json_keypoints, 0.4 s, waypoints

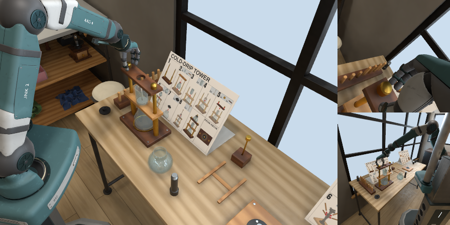R 209 577 315, 0 0 -100, 28 96 -1, 38, tips 15 20 124, 21 72 125, 4 72 125. Base. Camera 529 -365 993, -12 71 -70, 99 17 0
{"arm": {"points": [209.7, 577.8, 434.9, 201.3, 549.6, 315.1, 217.3, 604.9, 314.8], "thumb": [14.8, 19.7, 124.0], "index": [20.7, 72.5, 124.9], "middle": [3.8, 72.3, 125.1]}, "base": [0.0, 0.0, 0.000]}

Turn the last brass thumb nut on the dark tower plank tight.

{"arm": {"points": [180.4, 568.5, 434.4, 173.2, 539.3, 314.5, 186.9, 596.6, 314.2], "thumb": [14.9, 19.0, 124.1], "index": [20.9, 73.0, 125.1], "middle": [3.8, 73.7, 125.1]}, "base": [0.3, 0.0, 0.000]}
